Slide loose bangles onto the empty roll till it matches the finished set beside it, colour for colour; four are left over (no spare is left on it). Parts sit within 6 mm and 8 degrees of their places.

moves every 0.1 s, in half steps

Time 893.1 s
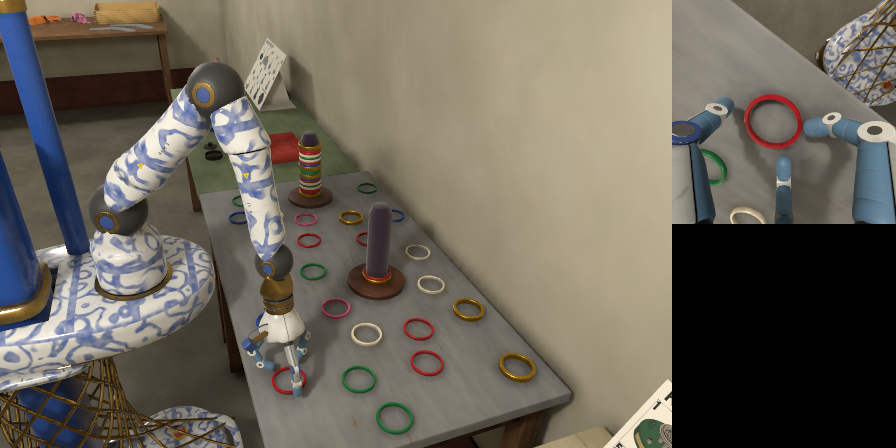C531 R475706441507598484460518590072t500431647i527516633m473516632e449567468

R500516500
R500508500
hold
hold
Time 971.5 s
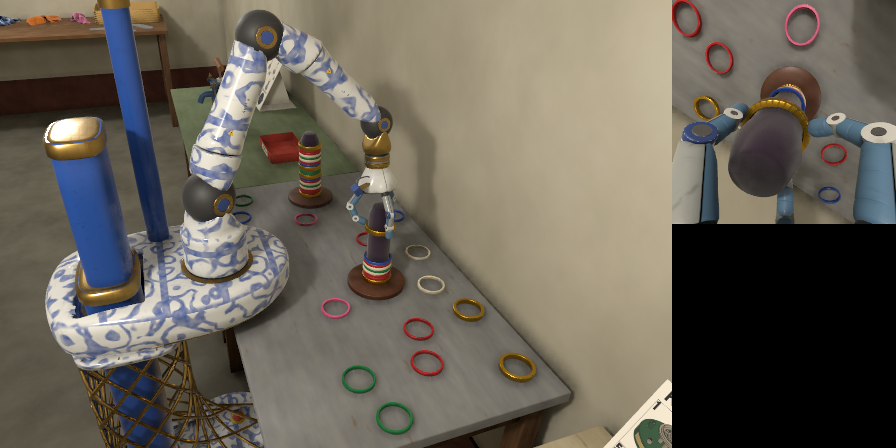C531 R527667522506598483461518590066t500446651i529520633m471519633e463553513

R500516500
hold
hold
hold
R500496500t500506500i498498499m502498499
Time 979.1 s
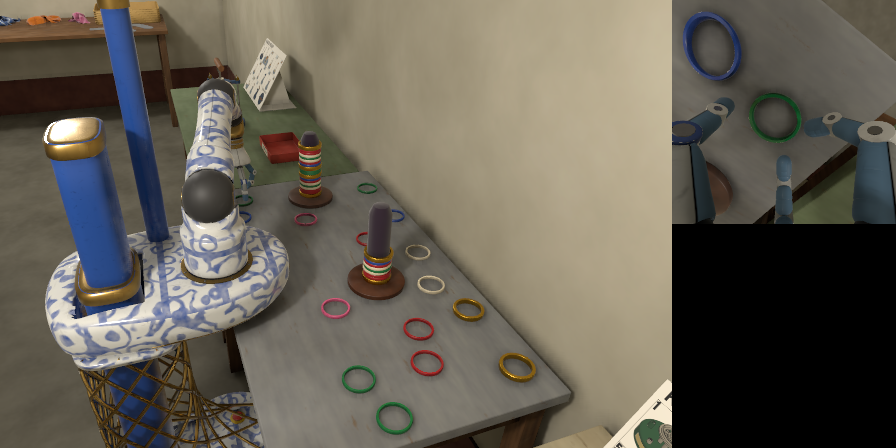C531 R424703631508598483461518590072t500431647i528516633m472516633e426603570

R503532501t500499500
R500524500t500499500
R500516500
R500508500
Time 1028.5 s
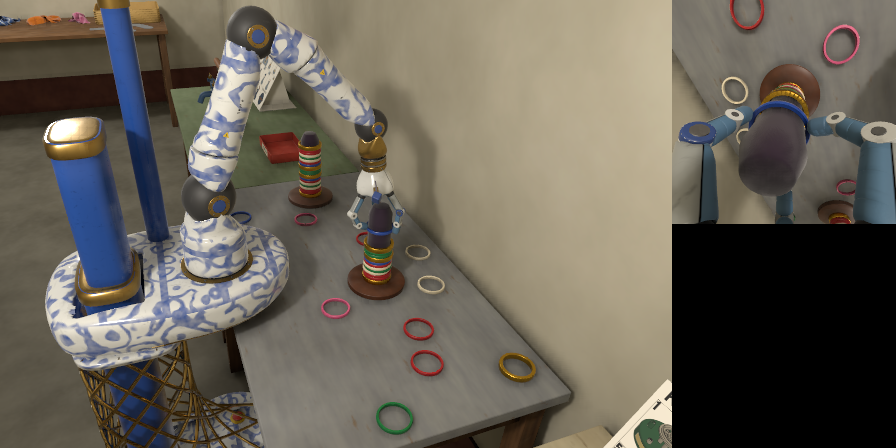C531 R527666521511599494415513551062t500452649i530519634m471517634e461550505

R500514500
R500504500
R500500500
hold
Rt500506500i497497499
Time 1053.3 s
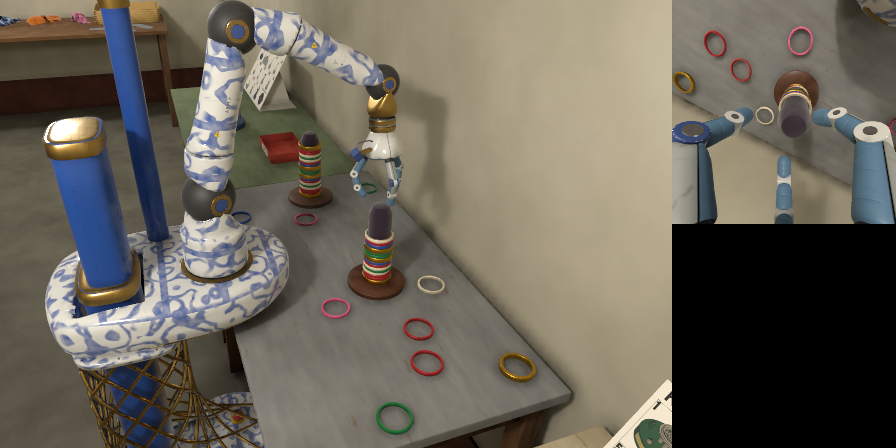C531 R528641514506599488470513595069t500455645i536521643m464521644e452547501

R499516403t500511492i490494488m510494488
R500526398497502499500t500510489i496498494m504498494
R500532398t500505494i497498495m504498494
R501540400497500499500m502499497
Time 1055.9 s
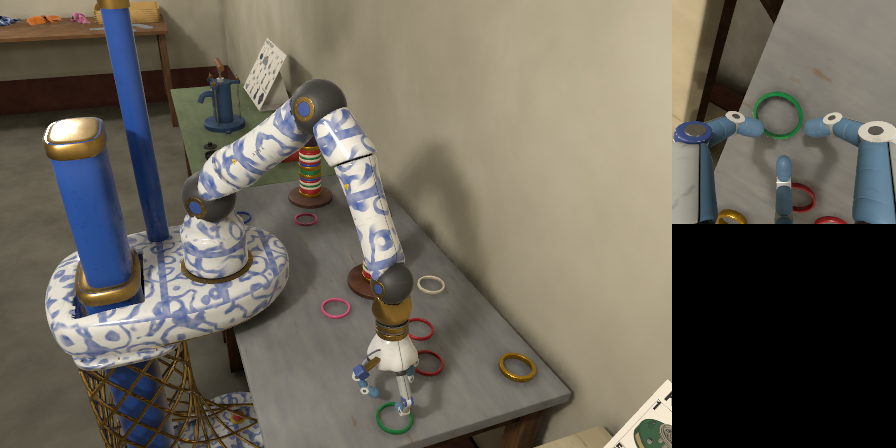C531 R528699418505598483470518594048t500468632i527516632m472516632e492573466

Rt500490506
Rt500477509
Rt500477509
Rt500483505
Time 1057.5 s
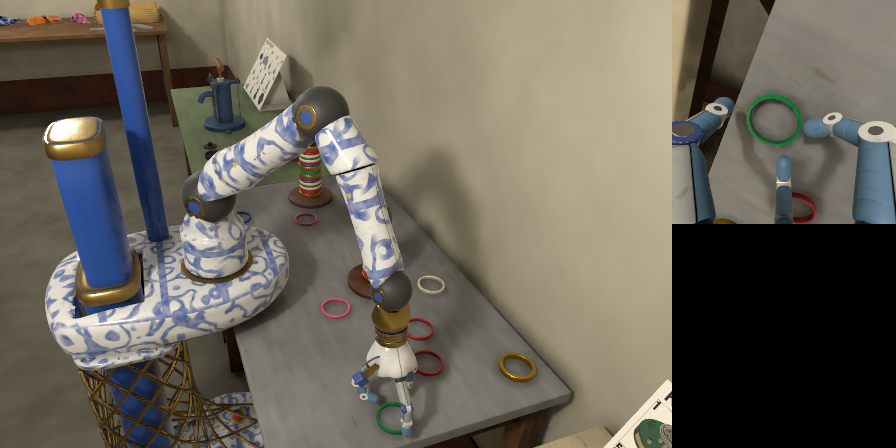C531 R528704418505598483470518594073t500430647i527516632m472516632e494575463

R500524500t500499500e508516490
R500516500e506510494
Re503504498
R500502500
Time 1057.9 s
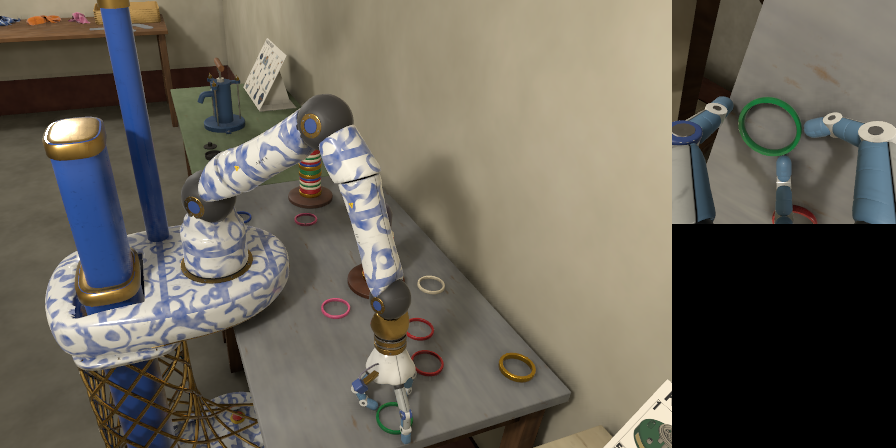C531 R528708418505598483470518594074t500429647i527516632m472516632e495578462

hold
hold
Rt500510500
Rt500517502
Rt500516502
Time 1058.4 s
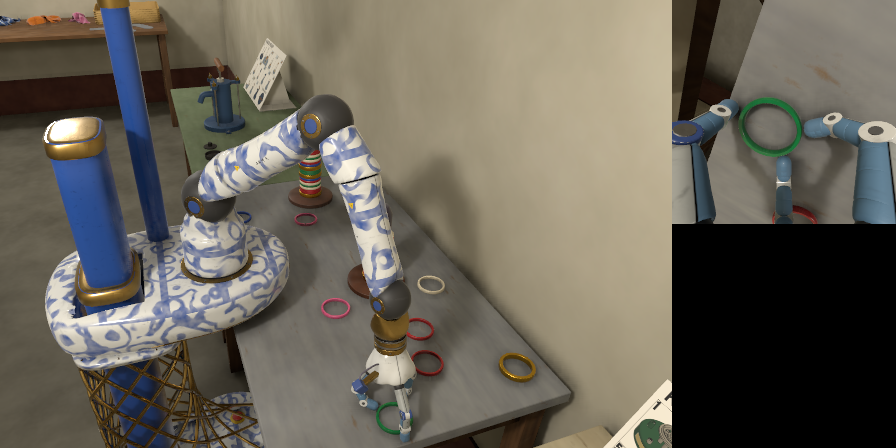C531 R528708418505598483470518594067t500439647i527516632m472516632e495578462

Rt500516500
Rt500516500
R499502503500500500500t500516499
Rt500513500i500499500m501499500
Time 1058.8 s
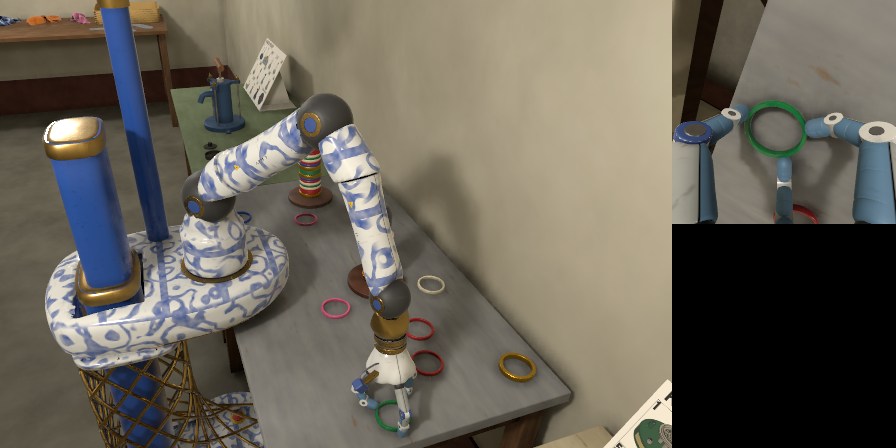C531 R528708418506598482470519594062t500449648i528517633m471517633e495577462

Rt500510500i499498500m502498500
Ri498497500
Ri497497499
hold
Rm503499499
R499502503
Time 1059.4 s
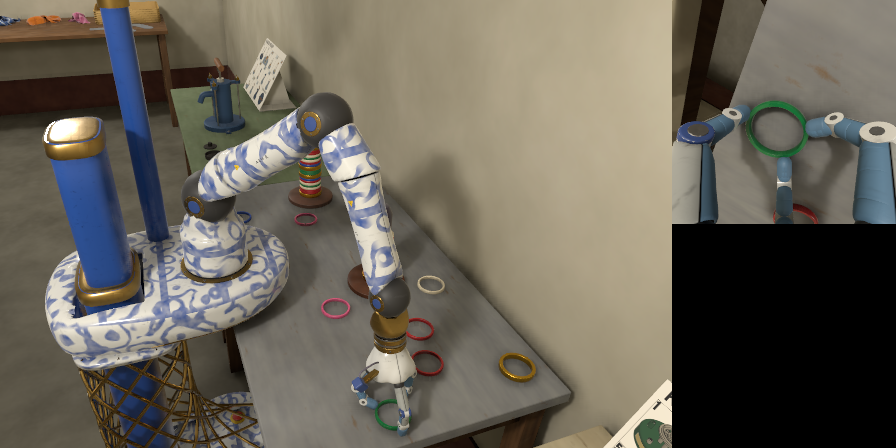C531 R528708418506598482470519594062t500450649i528518633m472517633e495577462

R500486512
R498464524
R499440545
R500424563
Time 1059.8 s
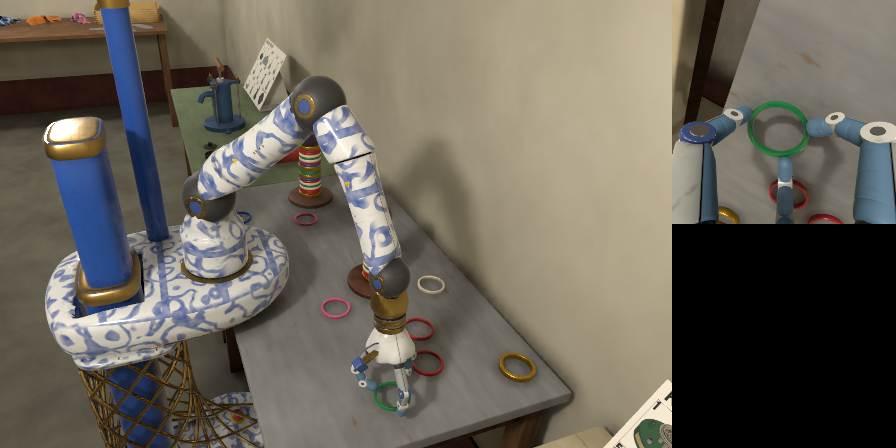C531 R528699425506598483470518594062t500451649i529518633m472518633e492572468

R501420576501500502500
R501420581
R500422583504500502500
R498424584
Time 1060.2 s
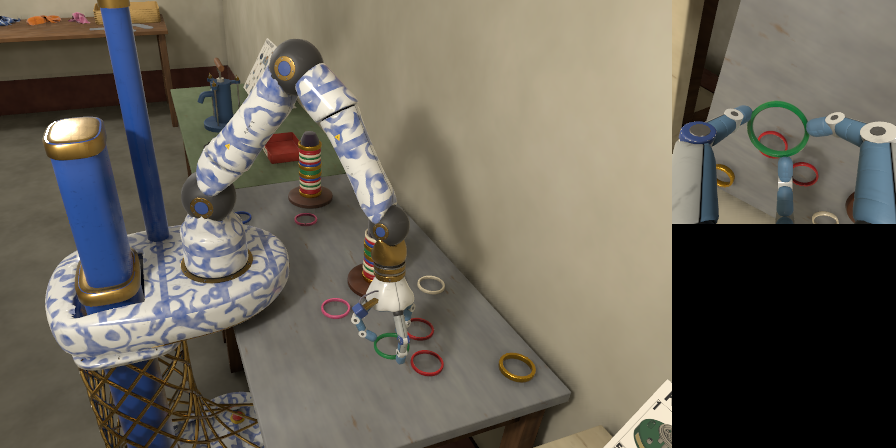C531 R528682442506599484470517594062t500451649i529518633m472518633e482560482

R499426586
R500428588
R500430591
R501430592
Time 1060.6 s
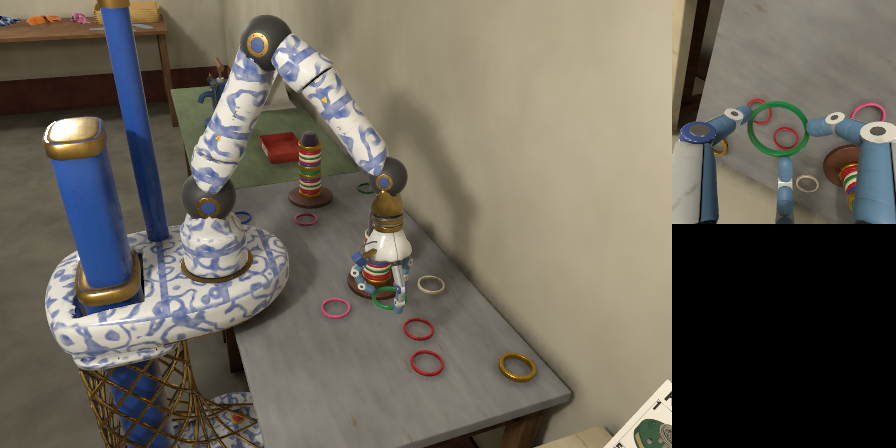C531 R528667460506599484470517594062t500451649i529518633m472518633e469552492

R500434595504500502500
R500436595
R500438595
R500442599
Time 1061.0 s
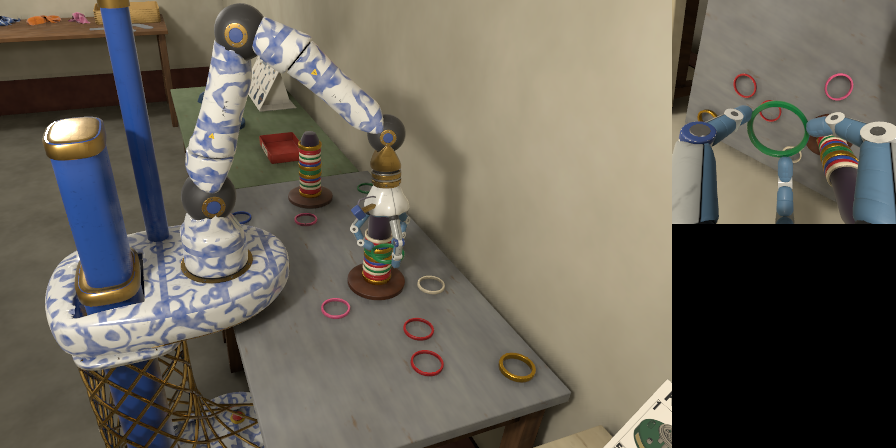C531 R527653480505599485470516594062t500451649i529518633m472518633e457548495

R500448602
R501452604504500502500
R502462606
R501470608
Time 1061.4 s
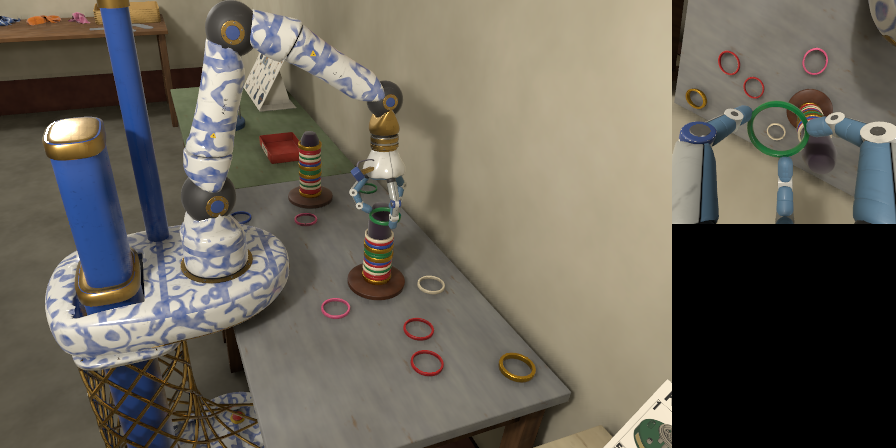C531 R528644503504599486471515594062t500451649i529518633m472518633e453547497

R500484602
R500498591503500501500
R501506564
R501506541
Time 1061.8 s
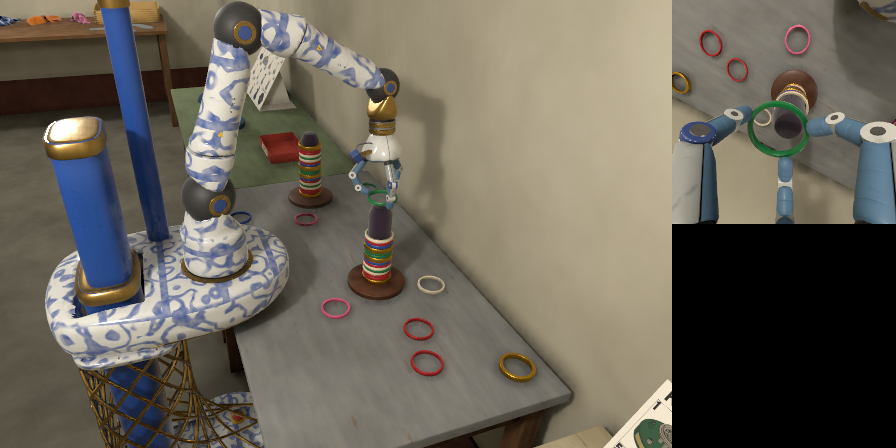C531 R528644519504599486471514594062t500451649i529518633m472518633e455548502

R499504519
hold
hold
hold
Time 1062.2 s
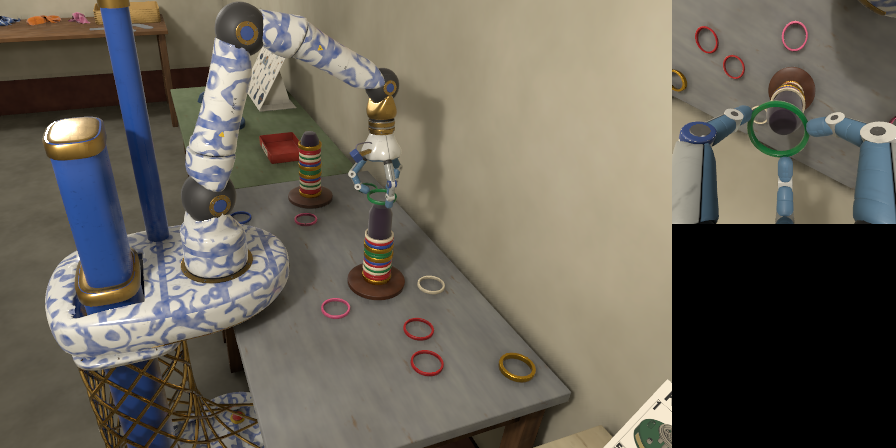C531 R528644521504599487470514595062t500451649i529518633m472518633e456548503

hold
R501518502
R500534504
R500542504e513508518
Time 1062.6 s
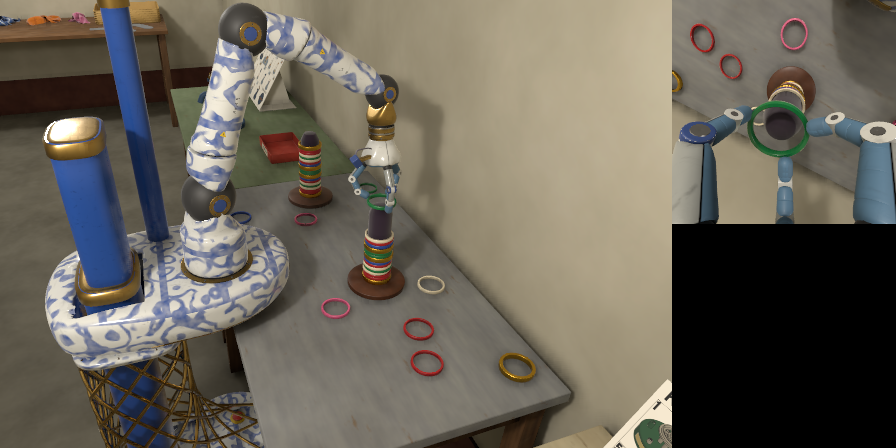C531 R528649521504599487471514595062t500451649i529518633m472518633e457549504

R501542502
R500544500
R499548498
R500556500
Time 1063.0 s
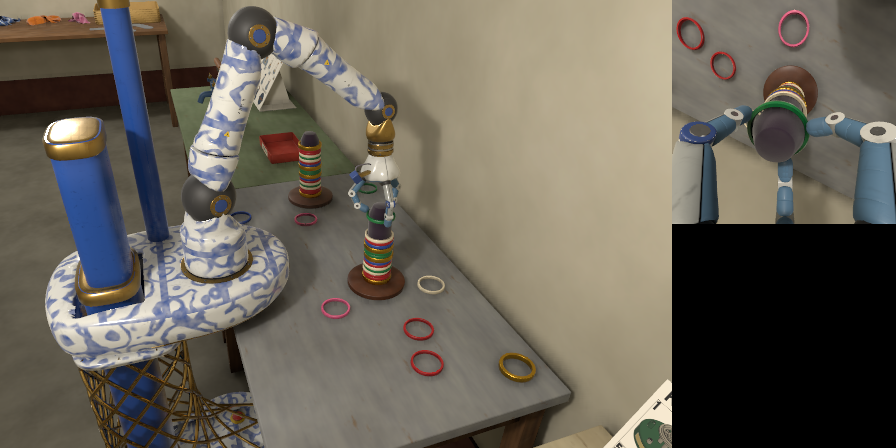C531 R528659521504599487470514595062t500451649i529518633m472518633e460551507

R500560500
R500550500
R500532500
R500514500
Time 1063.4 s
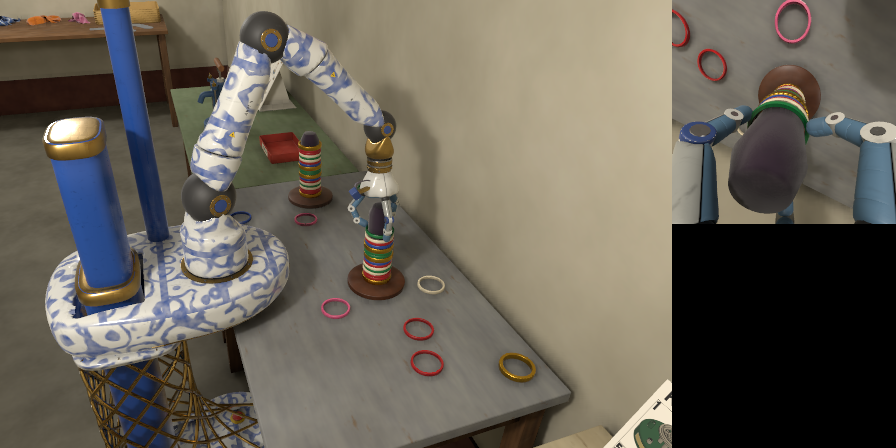C531 R528668522504599487470514595062t500451649i529518633m472518633e465553511

hold
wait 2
Rt500504500i498498500m501499500
R500496500t500501500i499500500m501500500
R500494500t500499500i501500501m499500501
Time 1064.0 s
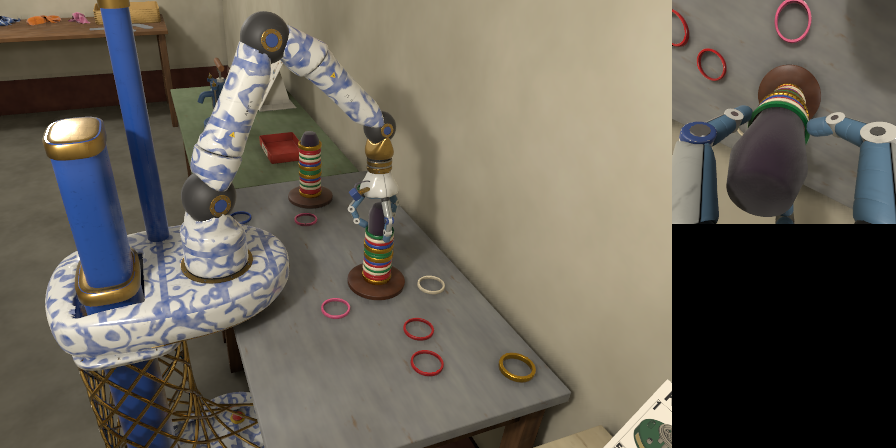C531 R528668522504599487470514595062t500451649i529519634m472518633e465553511

R500490500t500498500i502501502m498501502
R499478498t500497500i503501503m497501503
R499462498t500493499i505502507m495503507
R500438500t500490499i509504511m491504511
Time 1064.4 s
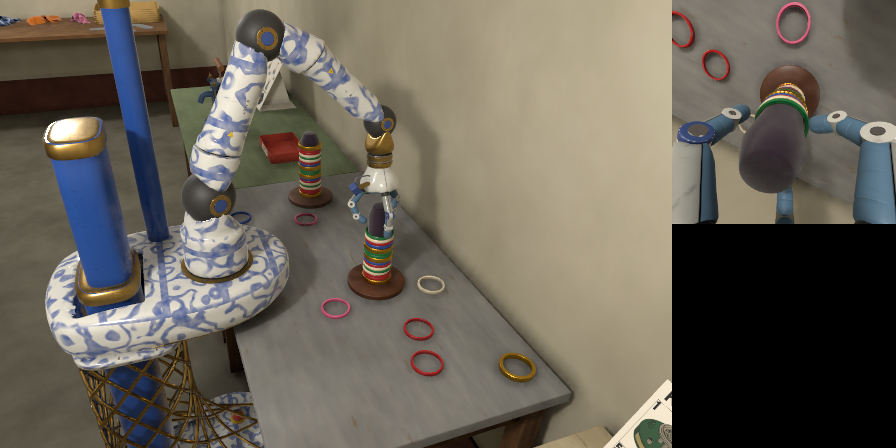C531 R528663521504599487470514595070t500447649i533520638m468520637e463552509

R500420500t500491498i511506508m488506509
R500414500i509504504m490504505
R499418498t500499499
R500438500t500501500i502501501
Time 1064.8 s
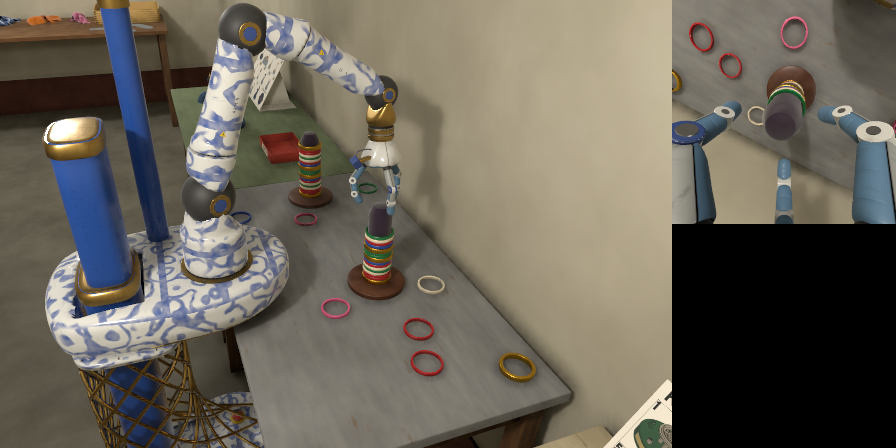C531 R528646521505599487471514595093t500439647i544526646m456526646e456549504

R500458500t500503499
R500480500t500503499
R500494500t500504500
R500500500t500504500
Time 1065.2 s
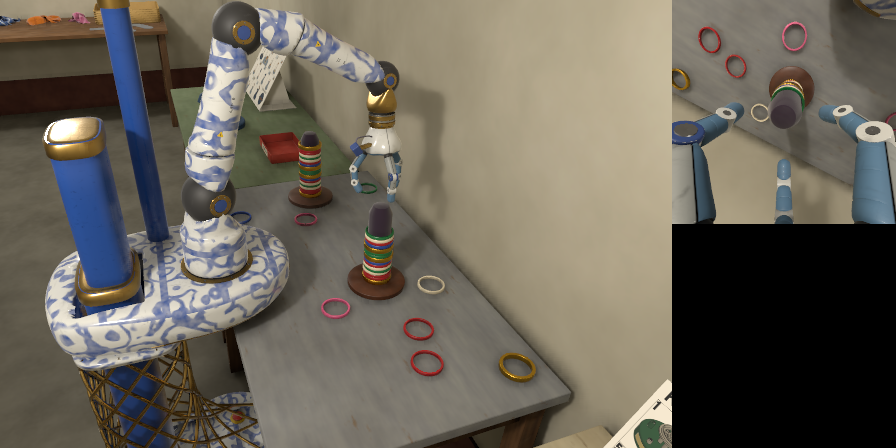C531 R528641521504599487471514595091t500442646i545526647m455526646e454548502

Rt500504500
R504500502t500503500i498498500m503499500
R523502516t500507500i493496500m507496499
R547504533500502500500t500512498i490494495m511494495
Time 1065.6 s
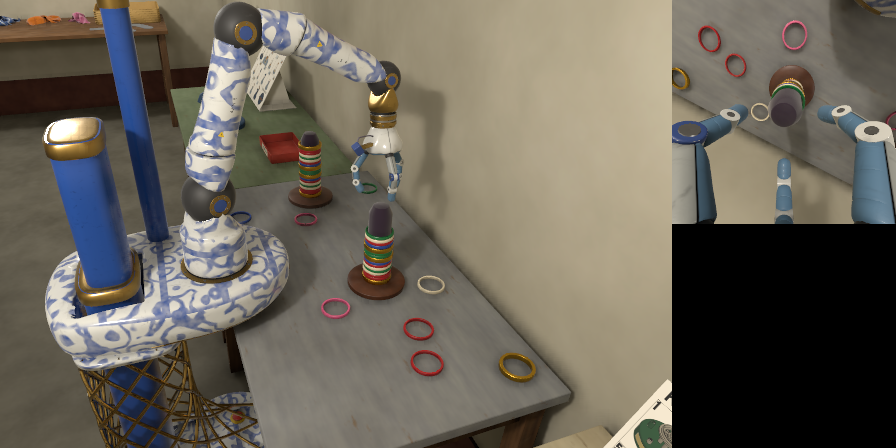C531 R529641523504599487471514595084t500448647i543525647m458524646e456549504

R573516538t500512496i490494492m510494492
R590530531499504498500t500511492i490494488m510494488
R593550513499504498500t500510489i496498494m504498494e579550549
R586568496499504498500t500505494i496498494m503498495
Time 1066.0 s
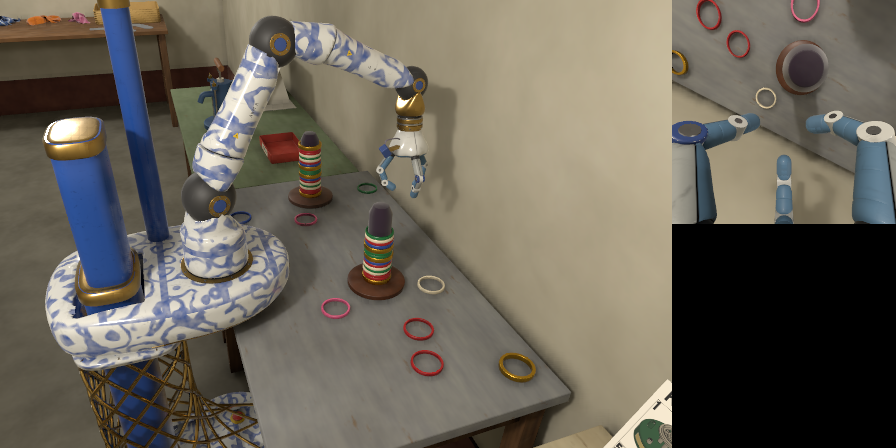C531 R547647529503599486473515595053t500464638i530517636m471517635e471557514

R571584482499504498500
R555596475498506497500t500500499
R541604476t500502498
R530608480498504497500t500503498i499499499m501499499
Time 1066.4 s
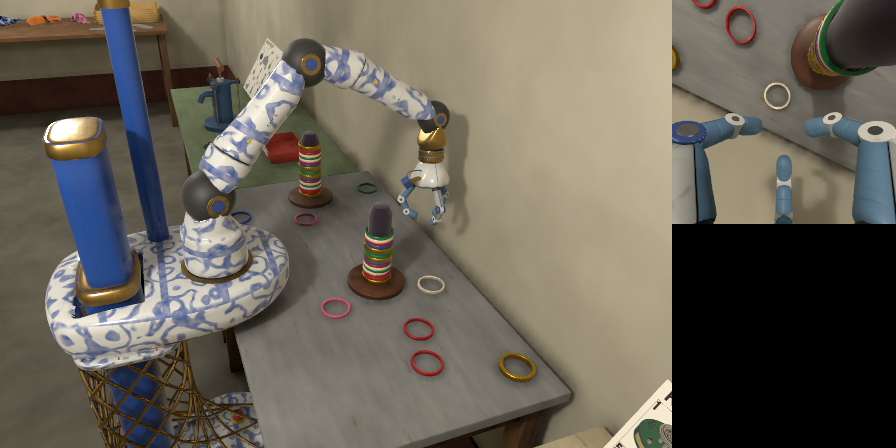C531 R559666525503599484476516596049t500466635i528516633m472516633e485568518

R522610482499504498500t500502502i495497498m505497498
R515610486499506498500t500499501i501500500m500500499
R510604489t500500499i501500500m500501500
R504590495499504498500t500501497i502501501m498502501
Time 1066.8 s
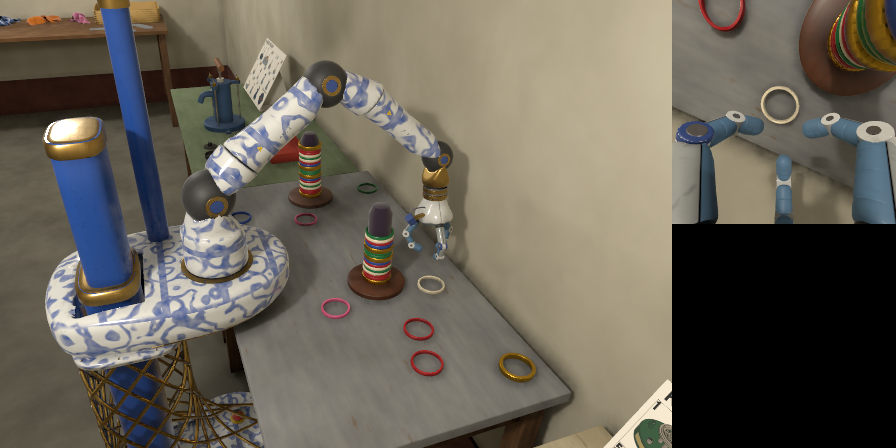C531 R562689522503598483479517596046t500467635i527515632m474515632e495580521

R501566497t500501498e519536517
R501542497
R499518498m499500500
R500504500
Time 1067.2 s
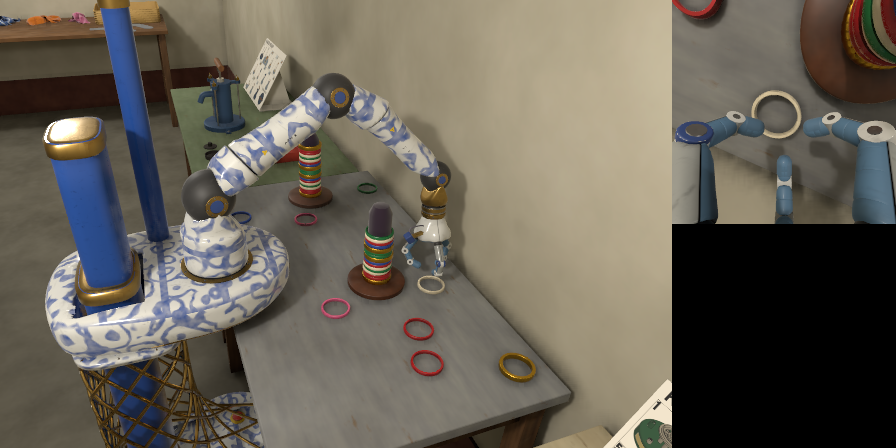C531 R563699521503598483481518596047t500468633i527515633m473516633e499585523

hold
hold
Rt500490505
Rt500476509
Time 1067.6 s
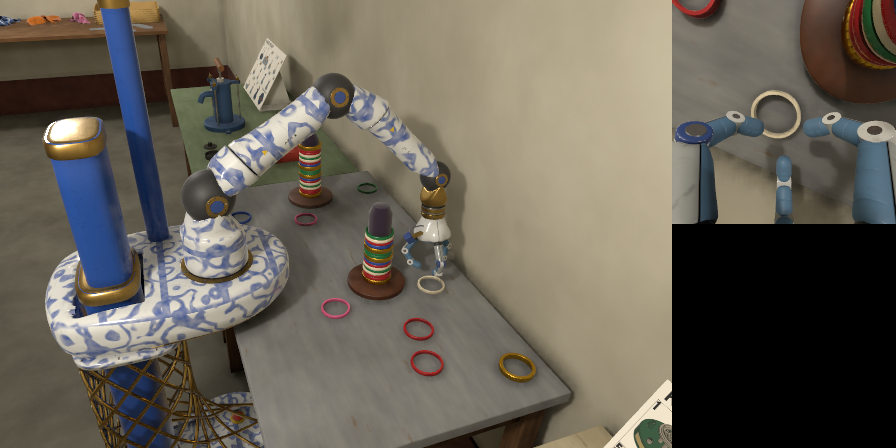C531 R563699521503598483481518596049t500466634i527515633m472516633e498585523

Rt500476508
Rt500483505
Rt500491503
hold
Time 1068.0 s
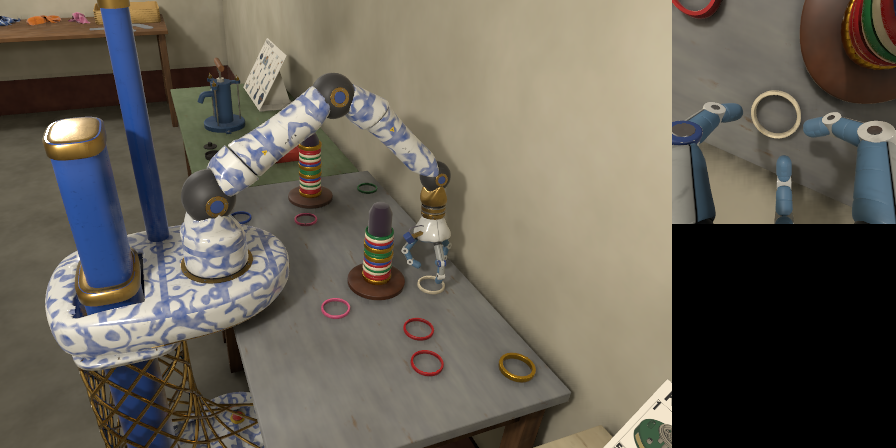C531 R563699521503598483481518596066t500441644i527515633m472516633e498585523

Rt500495502
Rt500493502
Rt500493502
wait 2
R499516498
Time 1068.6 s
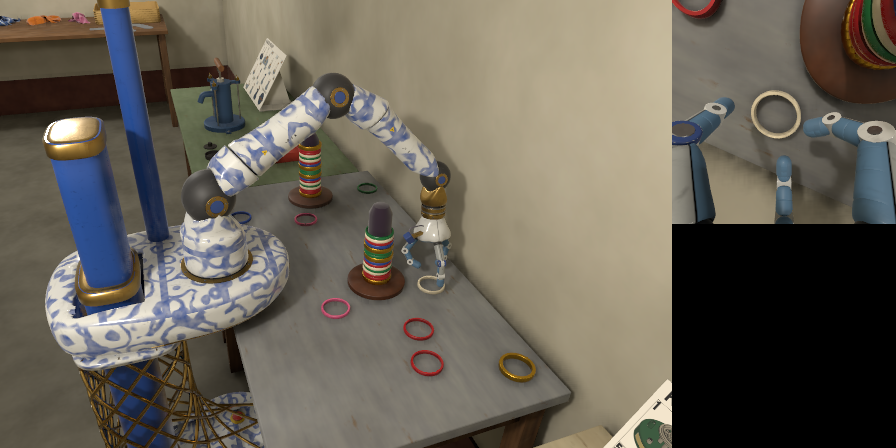C531 R563699521503598483481518596072t500431647i527515633m472516633e498585523

R501532497
R501538497
R502532499t500499500
R500524500
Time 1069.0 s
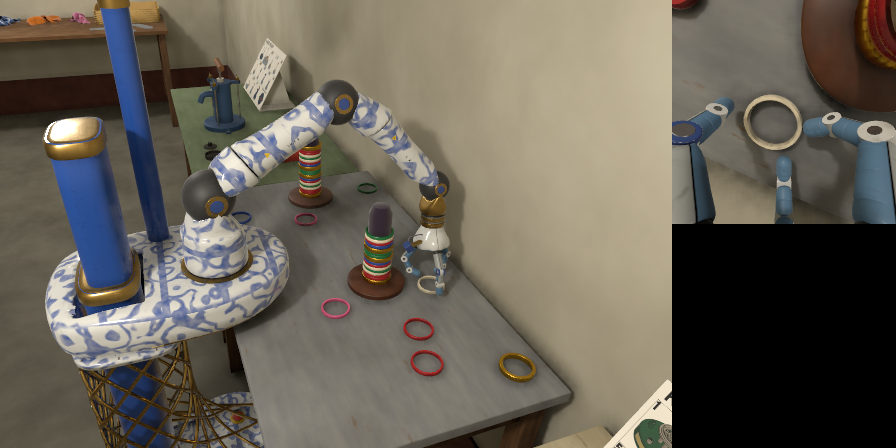C531 R563706521503598482481518596072t500431647i527515633m472516633e501590523

R500516500t500499500
hold
hold
hold
hold
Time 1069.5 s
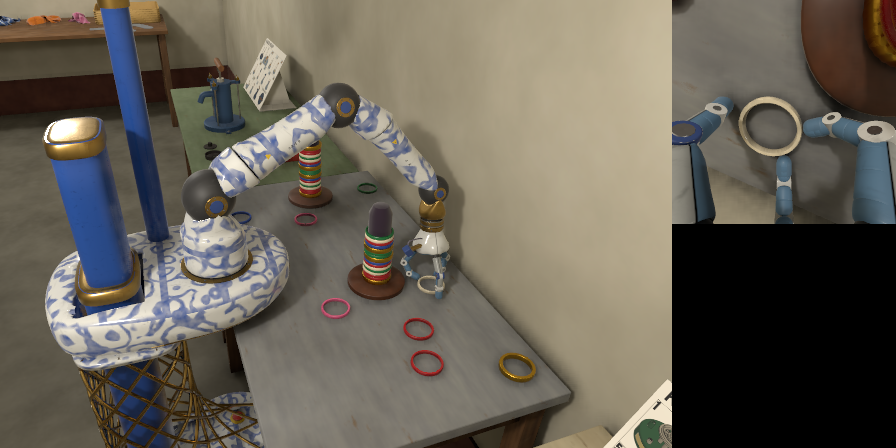C531 R563708521503598483481518596073t500430647i527515633m472516633e502591524

Rt500510501
Rt500517502
R500500500t500517502
Rt500516500
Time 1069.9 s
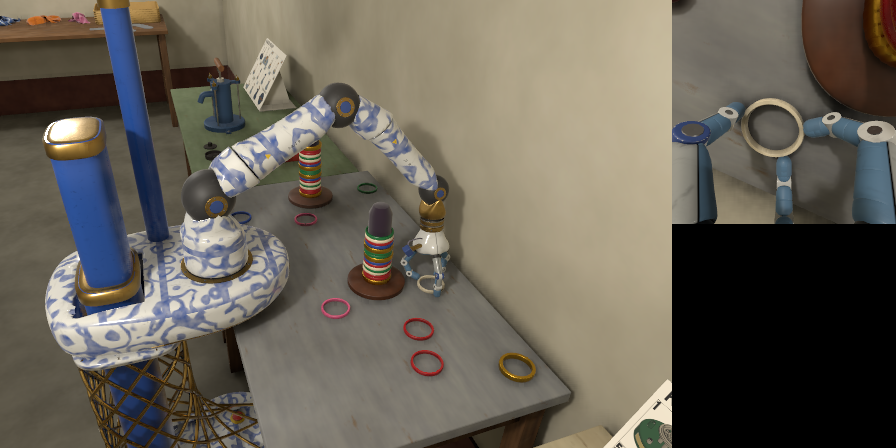C531 R563708521503598482481518596064t500444649i527516633m472516633e502591524

Rt500516500
R499502503500500500500t500516499
Rt500513500m501499500
hold
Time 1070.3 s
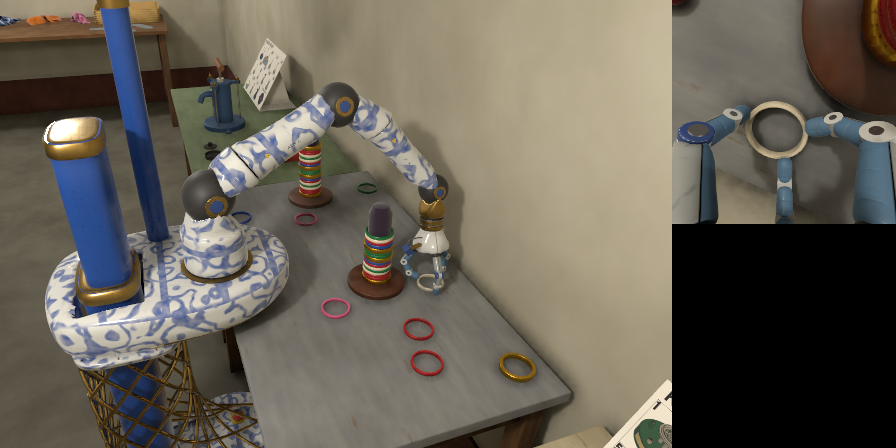C531 R563708521504598482481519596062t500450649i528517633m471518633e501591524

Rt500509499i498499499m503497499
Rt500509499
Ri497499499
Rm504498499
R500502500
R498482501
R498458501
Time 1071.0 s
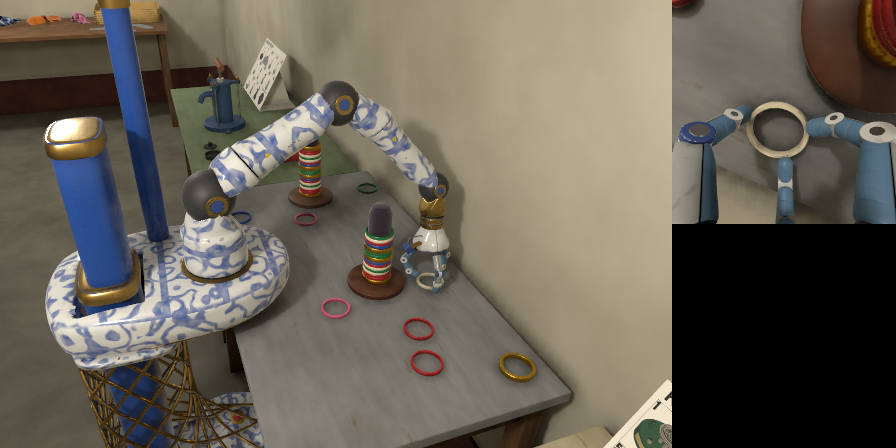C531 R563705521504598482481518596061t500452649i529518633m471519633e501590524

R497426499503498501500
R497404499503496501500
R497392499501496502500
R493390500501496502500
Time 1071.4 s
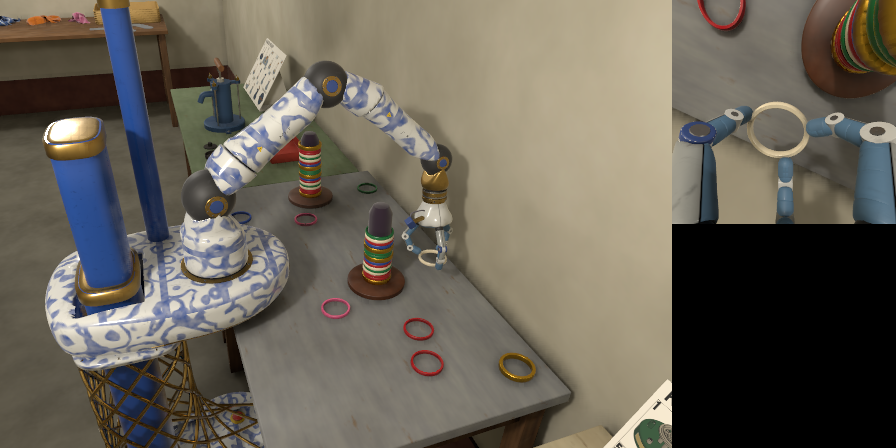C531 R562685521504599483478517596061t500452649i529518633m471519633e495578520

R490390499501496502500e457446486
R486390499501496502500
R481390499501494502500
R474392499
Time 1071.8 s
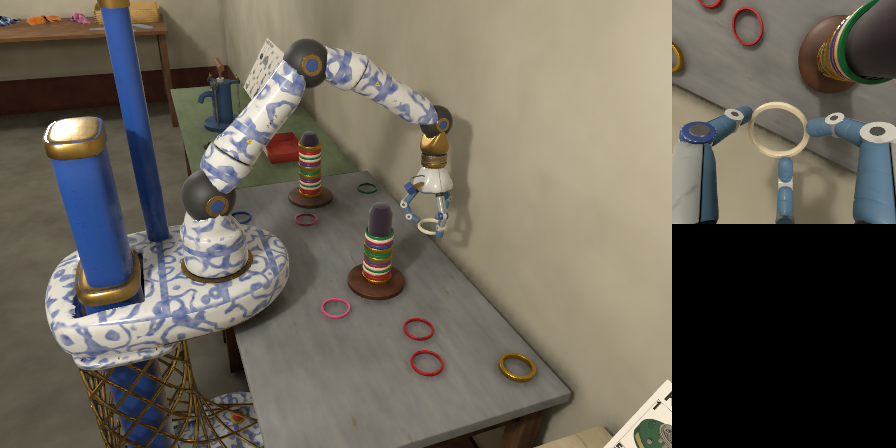C531 R559662521504599485475516596061t500452649i529518633m471519633e485567516

R461398500501496502500
R444410500501496502500
R424434501501496502500
R406460502501496502500
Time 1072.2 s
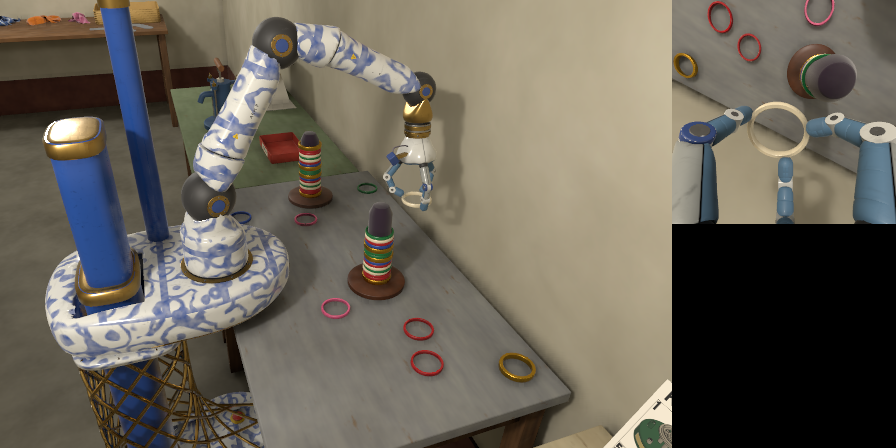C531 R546645521504599486472515595061t500452649i529518633m471519633e471556510

R403484501501496502500
R412498500
R436504501
R459504501
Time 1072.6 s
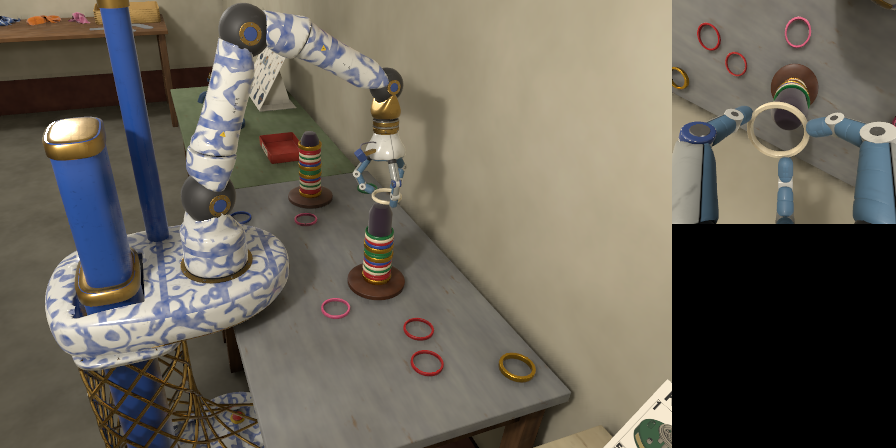C531 R529644521505599487471514595061t500452649i529518633m471519633e457549504

R482502501
R494502501
hold
hold
hold
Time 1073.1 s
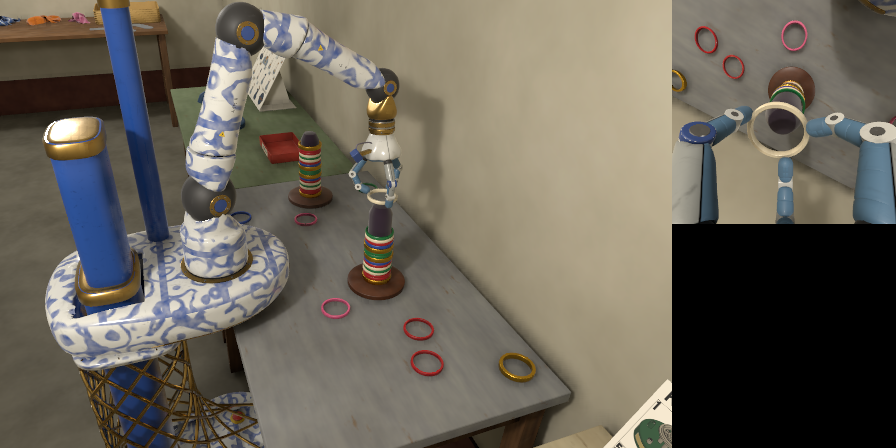C531 R528644521504599487471514595061t500452649i529518633m471519633e456548503

R500516500
R498532501
R498538501
R497538499
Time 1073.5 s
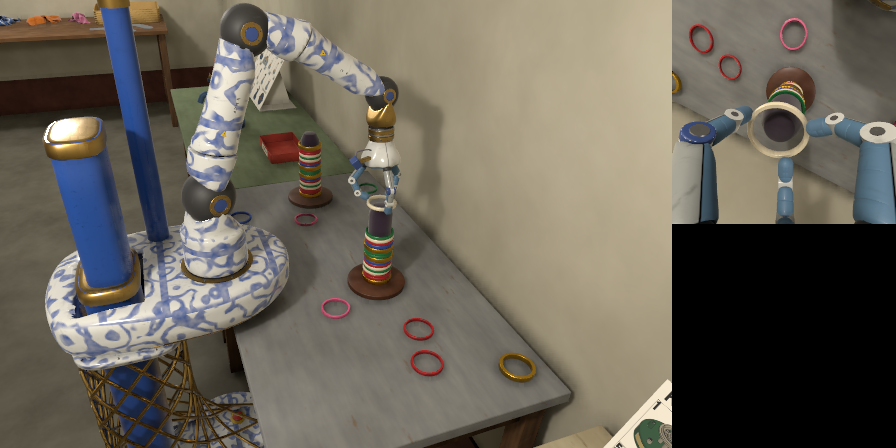C531 R527650521504599487471514595061t500452649i529518633m471519633e458549505

R497540499
R500544500
R503550501
R500554500
